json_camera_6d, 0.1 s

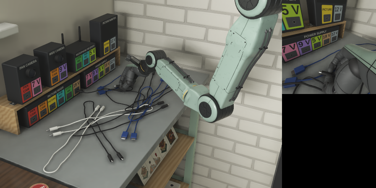R -93 -30 1587, -54 77 33, -11 -46 88, 0, tips 22 41 128, 25 67 130, 8 53 88, -14 48 79. Base. Camera 707, 2 -89 -46
{"arm": {"position": [-0.093, -0.030, 1.587], "rotation": [-0.831, -0.444, -0.335, -0.111, -0.457, 0.883], "gripper": 0.000, "thumb": [0.022, 0.041, 0.128], "index": [0.025, 0.067, 0.130], "middle": [0.008, 0.053, 0.088], "ring": [-0.014, 0.048, 0.079]}, "base": [0.000, 0.000, 0.000]}

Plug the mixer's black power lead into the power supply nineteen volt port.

{"arm": {"position": [-0.093, -0.034, 1.586], "rotation": [-0.831, -0.444, -0.335, -0.111, -0.457, 0.883], "gripper": 0.000, "thumb": [0.023, 0.045, 0.126], "index": [0.026, 0.062, 0.128], "middle": [0.008, 0.053, 0.084], "ring": [-0.014, 0.048, 0.075]}, "base": [0.000, 0.000, 0.000]}
